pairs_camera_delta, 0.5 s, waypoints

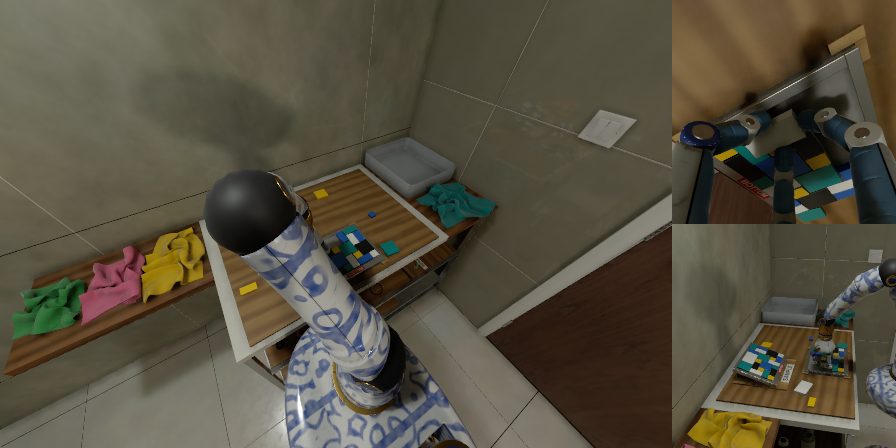R -74 115 775, 13 61 78, 48 -73 49, 28, tips 0 -21 147, 19 11 147, -20 11 147. Base. Head -30 48. Camera 710, 0 -67 -74

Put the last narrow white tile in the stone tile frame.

position x=+1 y=+8 z=+9 rotation rx=+0.0 ry=-0.5 rz=+0.1 grip=-15 thumb thumb_x=+0 thumb_y=+5 thumb_z=-2 index index_x=-3 index_y=-2 index_z=-1 middle middle_x=+6 middle_y=-6 middle_z=-3 | base forward=+0 left=+0 turn_left=+0.0 | head pan=+0.2 tilt=+0.0
